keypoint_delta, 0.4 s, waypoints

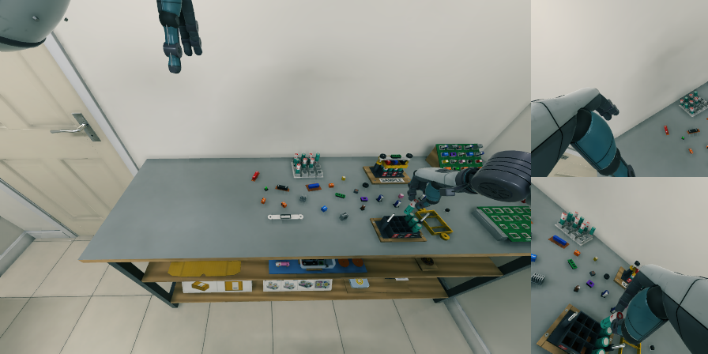R 506 500 401, 11 99 0, -2 0 100, 3, tips 21 41 153, 25 74 154, 9 55 78. L -168 93 465, 0 100 0, 2 0 -100, 119, tips 21 14 152, 30 -130 154, 6 -130 154. Base. Camera 646, 0 70 72, 100 0 0

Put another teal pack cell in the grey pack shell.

R501542497500499506500499497t502514496i502485495m500500500 L500500500 B500500500
